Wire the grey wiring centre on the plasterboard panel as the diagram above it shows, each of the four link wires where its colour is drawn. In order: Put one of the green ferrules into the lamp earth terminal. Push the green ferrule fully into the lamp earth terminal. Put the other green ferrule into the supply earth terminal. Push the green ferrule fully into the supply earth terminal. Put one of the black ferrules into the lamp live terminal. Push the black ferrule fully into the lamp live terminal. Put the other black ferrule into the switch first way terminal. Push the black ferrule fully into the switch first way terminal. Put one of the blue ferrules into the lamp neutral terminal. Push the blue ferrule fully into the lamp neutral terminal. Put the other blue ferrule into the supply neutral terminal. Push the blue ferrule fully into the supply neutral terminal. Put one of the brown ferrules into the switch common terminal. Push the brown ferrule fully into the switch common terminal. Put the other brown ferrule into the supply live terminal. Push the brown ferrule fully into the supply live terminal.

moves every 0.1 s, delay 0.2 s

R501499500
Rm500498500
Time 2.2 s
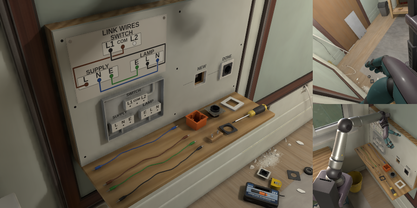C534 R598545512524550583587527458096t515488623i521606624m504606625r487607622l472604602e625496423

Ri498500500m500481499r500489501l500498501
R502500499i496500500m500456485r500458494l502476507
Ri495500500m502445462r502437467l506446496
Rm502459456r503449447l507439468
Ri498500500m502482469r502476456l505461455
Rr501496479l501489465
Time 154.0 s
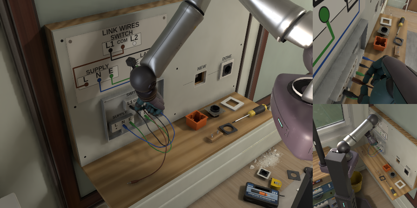C534 R486650460455587521577526558000t517535606i519553608m507543574r490540566l478539559e542536460

R496498507t502510495i502491495m500500497r500500497
R495498509t502512494i502489494m500500497r500500497l501501498
R494498510t503514493i503488492m500500497l501500498
R493498512t504515492i503486491m500500497r500500497l500500498
R492498513t504517491i503484489m500500497r500500497l500500498
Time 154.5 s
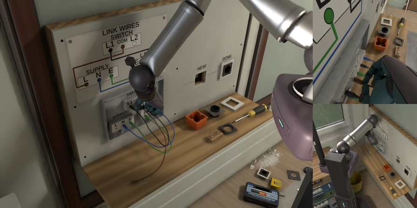C534 R486650461455587521577526558000t516538605i519552607m507543569r490540561l479540556e542536460

R491498514t505517490i504483488m500500497l500500498
R491498515m500500497r500501498l500501498
R491498515t505517490r500501498
R492498513
R496498507m500501499r500501499l500501499
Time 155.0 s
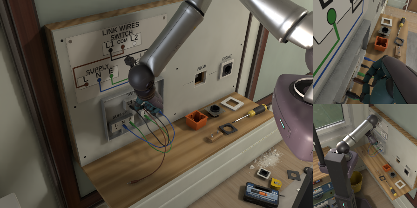C534 R485650462455587521577526558000t515539604i519552607m507544564r490540558l479540552e542537460

R499497503
R501498500
R502498498m500501499r499501499
R503499497
R503499497
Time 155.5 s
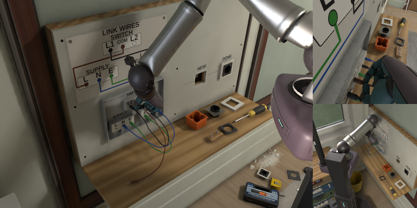C534 R485650462455587521577526558000t516539605i519552607m507545563r490541557l478541551e542536460

hold
Rt504515492i503485490r500501499
Rt503510494i503489493l500501499
Rt502506497i502492496m500500499
Rt502508495i502490494
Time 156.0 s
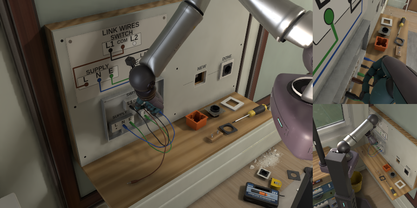C534 R486650461455587521577526558000t517541605i519551607m507545562r490543556l478542551e542536460

Rt502509495m499500500
Rt502506497i502494496m500500502r500499502l501499502
Rt501498500i500503499m500499506r500499504l502497504
Rt500493501i497509500m500498509r500498508l501498506
Rt499493501i495509500m500499507r500499505l501498507
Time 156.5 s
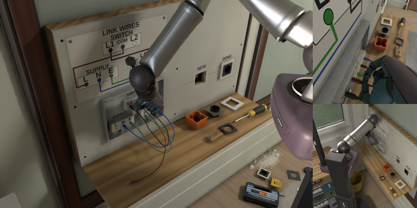C534 R486650461455587521577526558000t518540606i523552608m506545563r490542556l478542551e542536460

Rt499494500i497508500m500500506l500499505
Rt500498500i499503500m500500502r500500502
Rm500500502r500500502
Ri500499500m500500502r500500502l500500501
Rr500500502
hold
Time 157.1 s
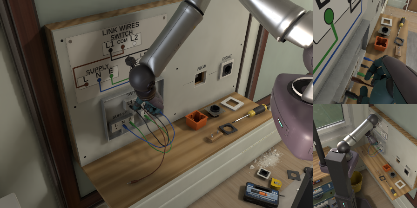C534 R486650461455587521577526558005t518533606i518562608m507544573r490541564l479539559e542536460

hold
R506491497t500498500i500502500
R512483493
R520479483500499500500e510481498
R526482472501496500500e507482495
R524495465502490500500
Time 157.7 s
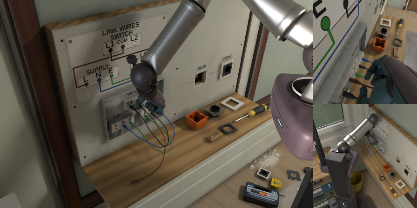C534 R488647459455587521577526558007t518531606i518563608m507544574r490540566l478539560e543534460

R518509464504485500500
R511519465505481500500
R506524467505479499500
R505525469505478499500
R504525470505478500500
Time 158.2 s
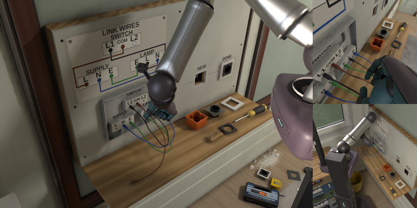C534 R495648446452586517566523572008t518531606i518563608m507544574r490540566l478539560e542530456

R503525472505478500500
R501525474506478500500
R499526477506478500500
R497525479506478500500e481525484
R496525481505478500500
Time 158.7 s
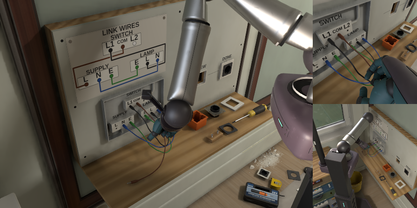C534 R496659433449585507539516591008t518531606i518563608m507544574r490540566l478539560e532538448

R495525482505478499500
R493526484505477499500
R492526485505478500500
R491525486505478500500
R491525487505478500500
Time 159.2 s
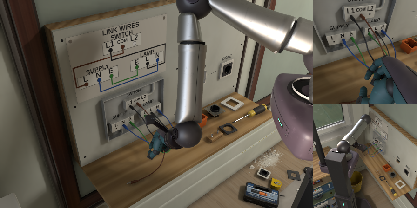C534 R493671424449586496505507600008t518531606i518563608m507544574r490540566l478539560e524550440

R491523489505479500500
R492521490505481500500
R495514494503487500500
hold
hold
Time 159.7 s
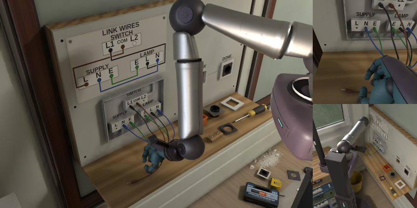C534 R489681419451587488477501597008t518531606i518563608m507544574r490540566l478539560e520558435

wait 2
R501499500
R500500500
R495506499500498500500
R489515498500496500500
R482525497500493500500
